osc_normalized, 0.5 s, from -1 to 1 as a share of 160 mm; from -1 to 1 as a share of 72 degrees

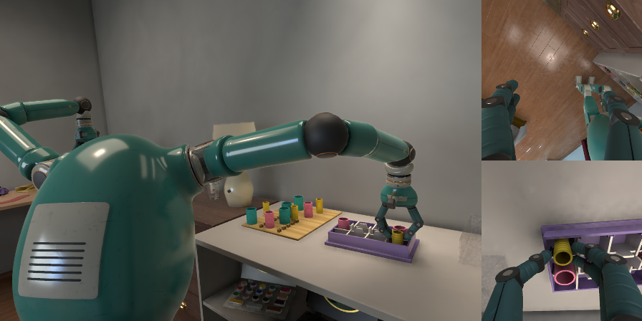R 172 -743 69, 10 -2 -99, 49 87 3, 30, tips 0 -24 146, 12 23 147, -12 23 147. L 376 379 300, 0 0 -100, 0 -100 0, 126, tips 0 75 145, 12 -74 147, -12 -74 147. Base. Camera -668 -456 404, 98 18 -12, 17 -98 -7

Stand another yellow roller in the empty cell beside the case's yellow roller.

[0.000, 0.001, 0.087, 0.000, 0.000, 0.000, 0.49, 0.000, 0.000, 0.000, 0.000, 0.000, 0.000, 0.000, 0.000, 0.000, 0.000, 0.000, 0.000, 0.000, 0.000, 0.000, -1.00, 0.000, 0.000, 0.000, 0.000, 0.000, 0.000, 0.000, 0.000, 0.000, 0.000, 0.000, 0.000]
